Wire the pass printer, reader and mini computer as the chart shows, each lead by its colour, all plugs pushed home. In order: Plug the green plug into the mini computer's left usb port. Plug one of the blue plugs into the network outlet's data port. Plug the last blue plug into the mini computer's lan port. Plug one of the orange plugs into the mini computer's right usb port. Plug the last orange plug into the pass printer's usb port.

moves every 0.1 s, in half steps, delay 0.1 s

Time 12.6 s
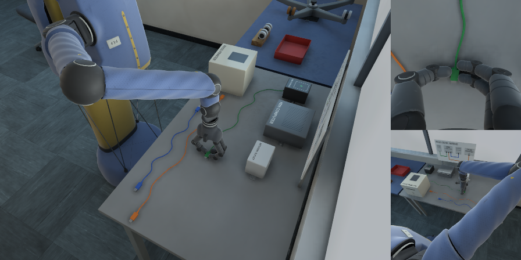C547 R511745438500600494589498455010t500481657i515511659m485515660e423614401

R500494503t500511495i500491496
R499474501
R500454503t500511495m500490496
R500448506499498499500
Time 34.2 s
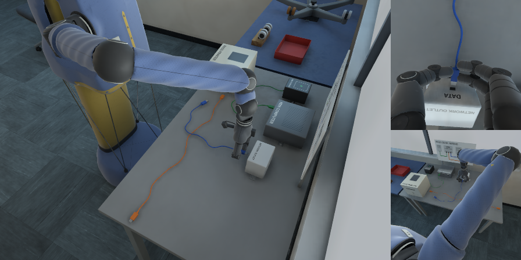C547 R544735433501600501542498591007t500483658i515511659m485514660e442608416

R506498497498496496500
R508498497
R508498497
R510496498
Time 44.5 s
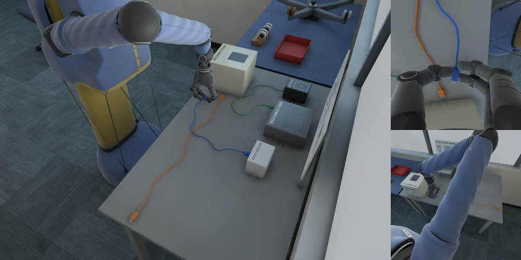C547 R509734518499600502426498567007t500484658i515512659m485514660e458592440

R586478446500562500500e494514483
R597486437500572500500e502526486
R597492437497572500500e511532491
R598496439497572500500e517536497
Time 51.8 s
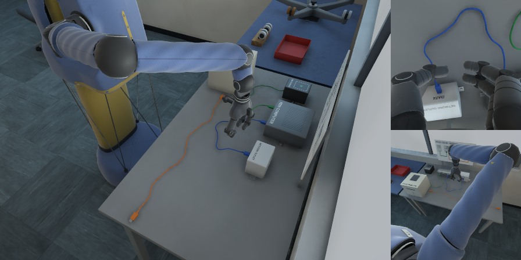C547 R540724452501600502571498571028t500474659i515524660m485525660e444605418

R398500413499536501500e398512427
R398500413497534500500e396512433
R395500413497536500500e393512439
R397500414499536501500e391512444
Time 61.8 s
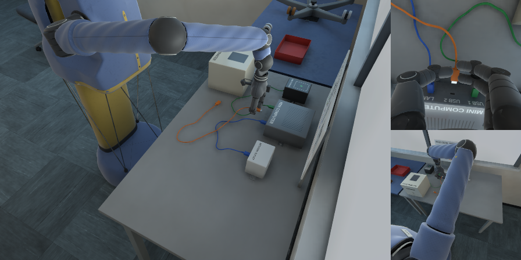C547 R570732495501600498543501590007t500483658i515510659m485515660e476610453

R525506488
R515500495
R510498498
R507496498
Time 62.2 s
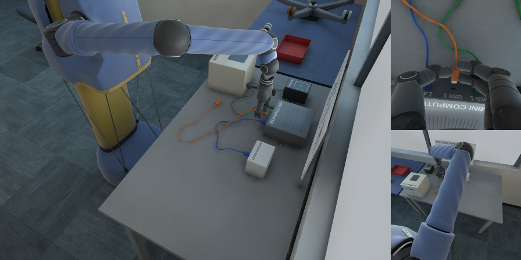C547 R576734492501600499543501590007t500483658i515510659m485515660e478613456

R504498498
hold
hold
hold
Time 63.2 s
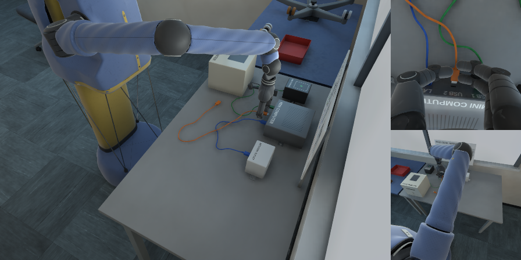C547 R578734491500600499543501590007t500483658i515510660m485515660e479614457

R508498497
R507498498
R507496498
R507496498
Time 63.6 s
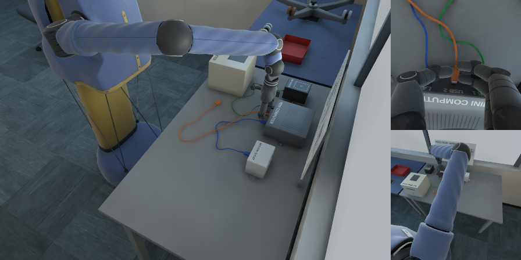C547 R580735490500600499544501590007t500483658i515510660m485515660e480615459

R506498500
hold
R503496500
hold
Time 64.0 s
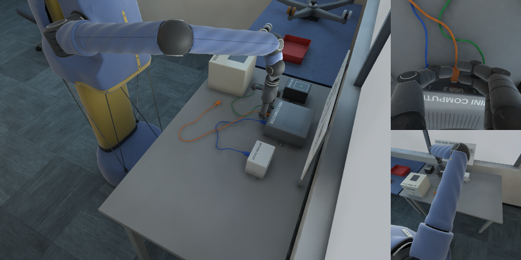C547 R580735490500600499544501590007t500483658i515510660m485515660e481615459

hold
hold
R506498500
R508498497
R511496497
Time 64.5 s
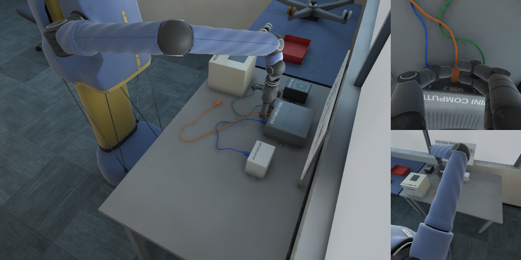C547 R581735490500600499544501590007t500483658i515510660m485515660e481615460

R513496495499502501500
R513496495
R510498495
R511498494
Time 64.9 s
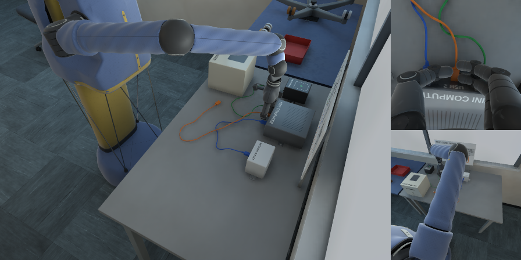C547 R582734489499600499544502590007t500483658i515510660m485515660e482616462

R513498495
R500498503
hold
hold
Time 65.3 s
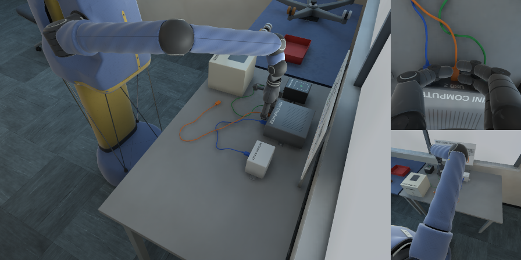C547 R582734489499600499544502590007t500483658i515510660m485515660e482616461

hold
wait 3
R499498501
R497498503
hold
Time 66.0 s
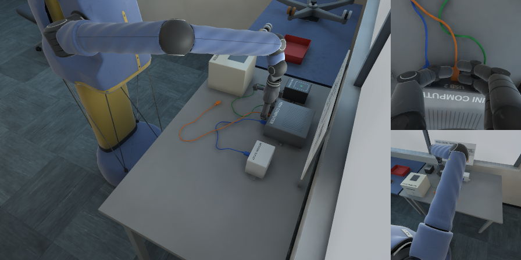C547 R582735489499600499544502590007t500483658i515510660m485515660e482616461

hold
R497496503t500511494i500492495m500490495
R496494504t500503498i500501498m500498498
R496492504t500495501i500510500m500506500
R493486504t500491502i500514500m500509500
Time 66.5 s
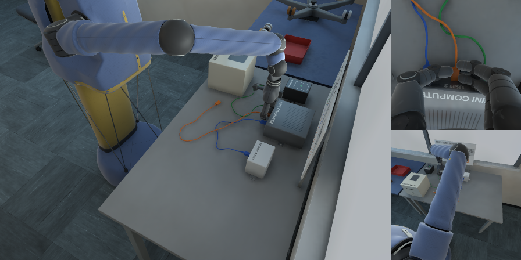C547 R582734489499600499544502590008t500483658i515511659m485516660e482616461

R488470508t500490502i500513501m500509500
R483456509t500495500i500507501m500505501
R482460511500496500500
R476472514500488500500t500501499
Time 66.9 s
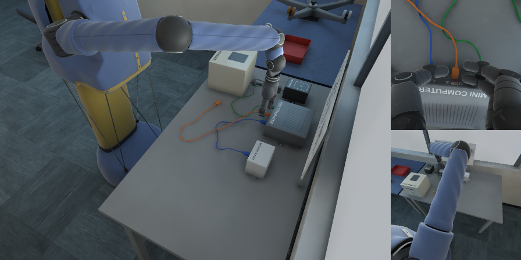C547 R579728490499600499544502590028t500474659i515524660m485524660e480612459

R444480530501466499500
R408484548501442499500e457456452
R385490559503424497500e452448452
R380496564503418497500e455454458
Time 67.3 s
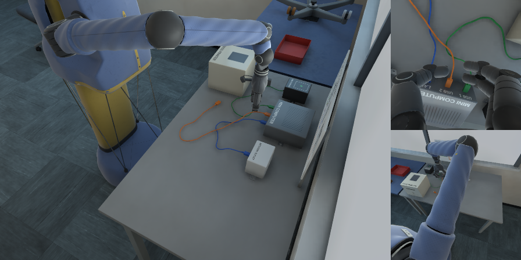C547 R563724499502600499508501600027t500475659i515524660m485524660e471601451

R379506565504416498500e459464462
R379512565506414500500
R380520564504414501500
R386526561504418501500e481488482
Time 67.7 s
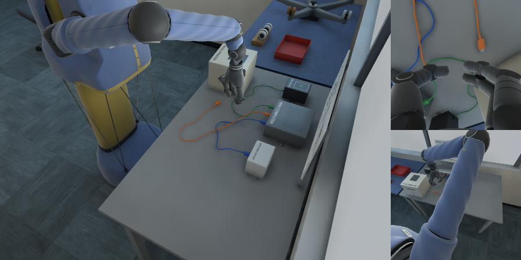C547 R541726511504600503456499590027t500475659i515524660m485524660e464595445

R414528548504440501500e493498490
R445530533503462503500
R474532516503480503500
R490530507
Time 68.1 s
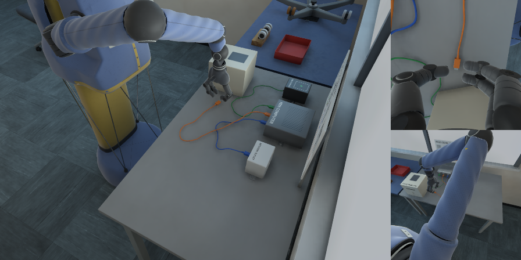C547 R525732520502600505426498567027t500475659i515524660m485524660e462593443

R499528501
R500528503
R499522504
R500510503
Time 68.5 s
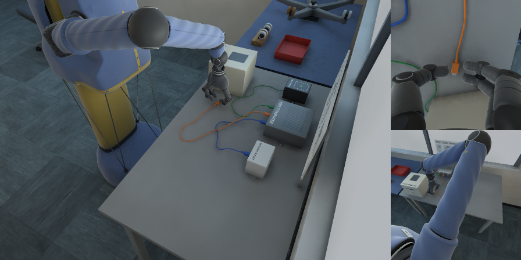C547 R525739520501600506425497566027t500475659i515524660m485524660e464599443

hold
hold
hold
R499508501500504500500
R499516501499508499500
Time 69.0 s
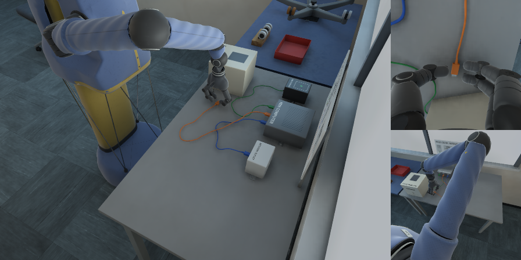C547 R525740520501600506425497566027t500475659i515524660m485524660e464599443

R499520501
R499518504
R500514503500502500500e506510503
R500506503
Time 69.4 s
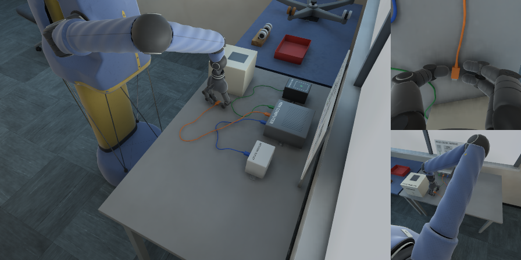C547 R525744520502600506427497569027t500475659i515524660m485524660e466602443

hold
R499502501
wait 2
Rt500504500i500496500m500494499
R500504503
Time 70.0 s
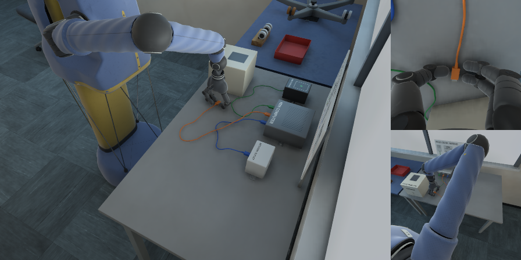C547 R525744520502600506428497569026t500475658i515523660m485524660e466602443

R500506503i500496501m500495500
R499506501t500503501i500496501m500495500
R499506501i500496501m500495500
R499508501t500502501i500496501m500495500
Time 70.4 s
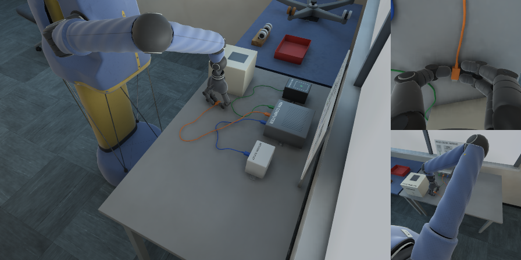C547 R525745520502600505428498569017t500479658i515519659m485518660e466602443

Rt500503501i500496501m500495500
Rt500498501i500496501m500501500
Rm500501500
Ri500496501
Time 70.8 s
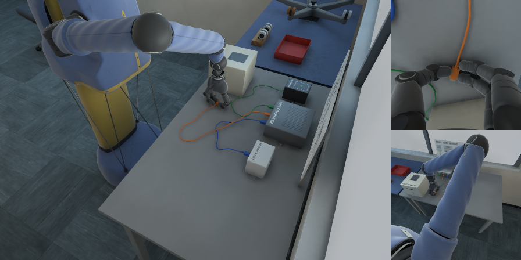C547 R525745520502600505428498569012t500480658i515514659m485515660e466602443

R499508501
Ri500497501
Rt500503500i500501500m500498499
Rt500507498i500497499m500495498
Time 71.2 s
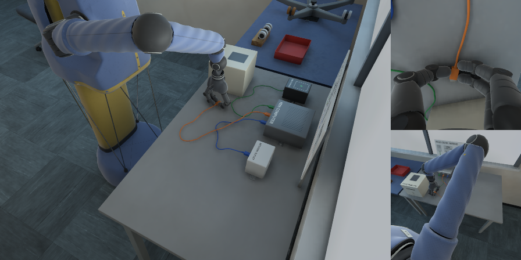C547 R525745520502600505428498569012t500479657i515512659m485515660e466602443

Rt500512495i500494497m500491495
Ri500492497m500491495
Rt500511495i500492497
Rm500490496
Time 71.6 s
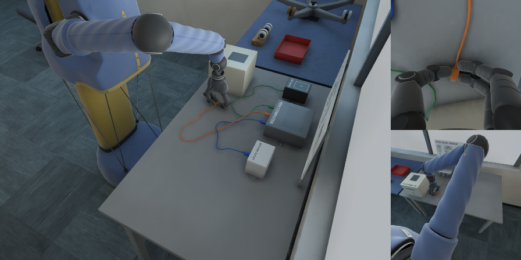C547 R525745520502600505428498569009t500481657i515512658m485514659e466603443

hold
R499486501
R499464501
R496448504t500512495i500492497m500489495
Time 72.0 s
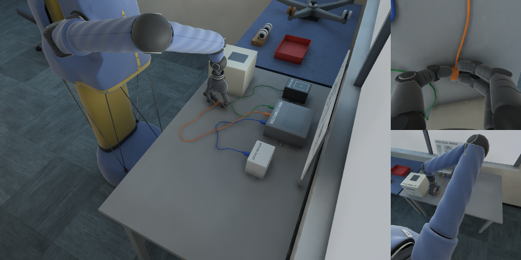C547 R525743520502600505428498569009t500482657i515511658m485514660e466602443

R490444510500502500500
R477448525500514500500e489470506
R456450547500528500500t500512494i500491496m500488495
R433456572497542500500
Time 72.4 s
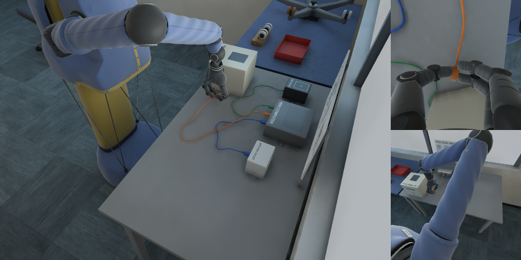C547 R520731525503600505435498576008t500482658i515511659m485514660e462594443

R418466588497552500500e515488531
R417480600499556501500t500513493i500490496m500488494e530494547
R427488613500560500500e543502565
R445496624499564501500e558512587
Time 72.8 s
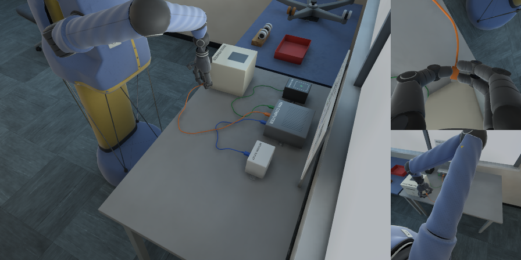C547 R506726542505600503464499593008t500482659i515510660m485514661e465592449

R468504631499564501500e566518608
R488510633499562501500e566524619
R506512634499560501500e562530624
R517516623500554500500e552536611
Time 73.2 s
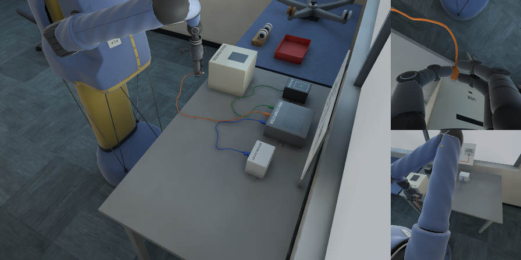C547 R502728572504600499514501599008t500482659i515510660m485514661e482595478

R525520600500546500500e541538593
R523518566500532500500e528530561
R518512531501516499500
R521510504501506499500
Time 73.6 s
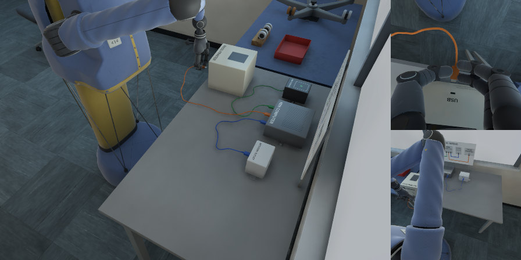C547 R507732587503600497537502593008t500482659i515510660m485514661e488601493

R532514486
R535514483
R526508486
R515500492
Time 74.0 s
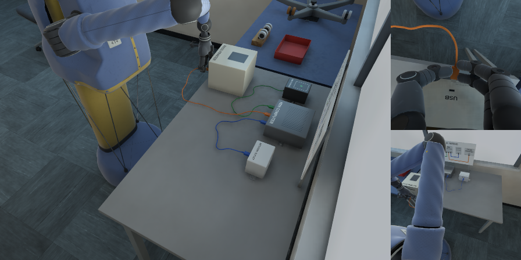C547 R513735584503600497538501592008t500482659i515510660m485514661e489603492

R510496495
R507498498
R504498498
hold
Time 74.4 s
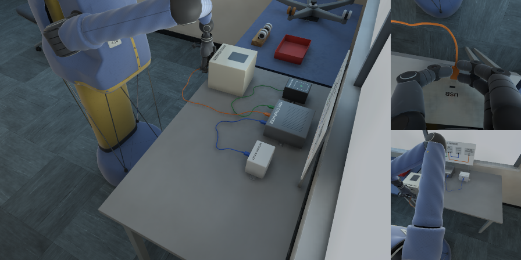C547 R515735583503600497538501592008t500482659i515510660m485514661e489604491

hold
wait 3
R497500500
hold
hold
